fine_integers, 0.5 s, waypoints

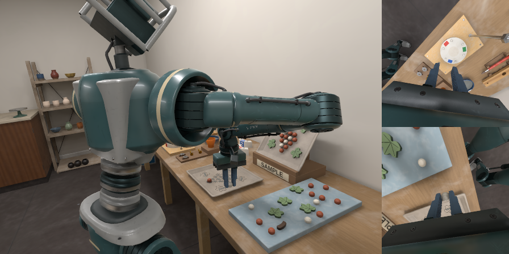R 307 -153 87, -1 1 -100, -83 55 1, 19. L 591 460 222, 1 -1 -100, 99 17 1, 30. Base. Camera -327 -569 528, 70 66 -27, 66 -75 -8
30742,-15298,8697,-14872,27668,187,1896,59074,45990,22197,20166,23974,1,2990,0,0,0

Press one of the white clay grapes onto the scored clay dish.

40377,-127,7110,-8501,30237,156,1689,59062,45990,22214,20164,23970,-4,2990,4,9,-1
